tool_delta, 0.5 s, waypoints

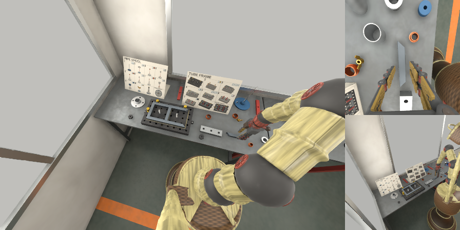R 513 829 297, -1 100 -1, -24 -1 -97, 45. Base. Camera 891, 0 87 49, 100 0 0

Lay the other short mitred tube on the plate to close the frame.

R502497536500500501500 B500500500
